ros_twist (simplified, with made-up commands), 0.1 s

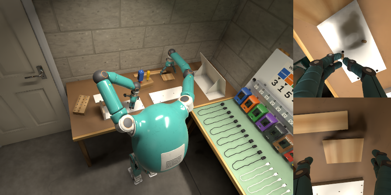R 593 -452 67, -11 -2 -99, -13 -99 3, 126, tips 0 -81 142, 12 80 143, -12 80 144. L 330 57 63, -2 7 -100, 82 -57 -6, 0, tips 0 10 145, 12 -9 147, -12 -7 146. Base. Camera -438 450 1234, 53 -36 -77, -43 -89 12

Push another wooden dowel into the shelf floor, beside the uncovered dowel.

right_twist: {linear: {x: 0.000, y: 0.000, z: 0.000}, angular: {x: 0.00, y: 0.00, z: 0.00}}
right_gripper: {position: 0.126}
right_thumb: {thumb_x: 0.000, thumb_y: 0.000, thumb_z: 0.000}
right_index: {index_x: 0.000, index_y: 0.000, index_z: 0.000}
right_middle: {middle_x: 0.000, middle_y: 0.000, middle_z: 0.000}
left_twist: {linear: {x: 0.005, y: 0.016, z: -0.035}, angular: {x: 0.12, y: -0.01, z: 0.00}}
left_gripper: {position: 0.000}
left_thumb: {thumb_x: 0.000, thumb_y: 0.000, thumb_z: 0.000}
left_index: {index_x: 0.000, index_y: 0.000, index_z: 0.000}
left_middle: {middle_x: 0.000, middle_y: 0.000, middle_z: 0.000}
cmd_vel: {linear: {x: 0.000, y: 0.000}, angular: {z: 0.00}}
